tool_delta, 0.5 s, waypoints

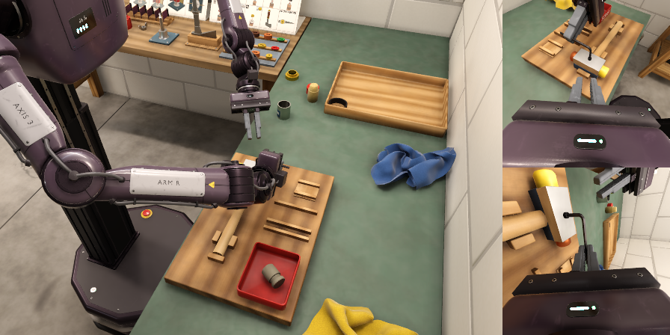R 62 718 712, 34 48 81, 19 -88 44, 4. L 0 718 835, 11 58 -81, -99 0 -14, 15. Base. Camera 825, -1 71 70, 100 1 0

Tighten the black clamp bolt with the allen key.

R514482469499439533496 L500500500 B500500500
